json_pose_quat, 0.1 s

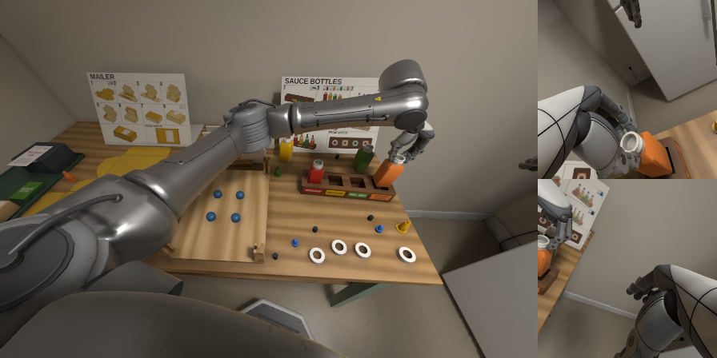R 538 -440 247, 0 0 -100, 100 0 0, 104, tips 9 -10 133, 25 112 135, 6 113 135, -11 113 131. L 638 -211 171, 0 0 -100, -47 88 0, 22, tips 15 -29 134, 26 -68 136, 6 -66 135, -11 -47 60. Base. Camera 130 22 531, 62 22 -75, 33 -94 0
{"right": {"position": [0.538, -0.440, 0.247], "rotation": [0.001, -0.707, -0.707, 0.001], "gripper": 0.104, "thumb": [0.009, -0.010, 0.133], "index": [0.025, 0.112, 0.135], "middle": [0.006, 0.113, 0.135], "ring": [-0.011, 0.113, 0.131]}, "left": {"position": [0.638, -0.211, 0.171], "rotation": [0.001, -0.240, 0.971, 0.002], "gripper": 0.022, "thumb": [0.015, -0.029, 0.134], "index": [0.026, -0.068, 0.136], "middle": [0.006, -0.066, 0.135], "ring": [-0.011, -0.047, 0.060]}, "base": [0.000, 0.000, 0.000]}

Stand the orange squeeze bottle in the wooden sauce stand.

{"right": {"position": [0.538, -0.439, 0.247], "rotation": [0.000, -0.707, -0.707, 0.001], "middle": [0.007, 0.113, 0.135]}, "left": {"position": [0.639, -0.211, 0.167], "rotation": [-0.003, -0.236, 0.972, -0.007], "gripper": 0.007, "thumb": [0.016, -0.059, 0.123], "index": [0.023, -0.051, 0.130], "middle": [0.006, -0.052, 0.129]}}
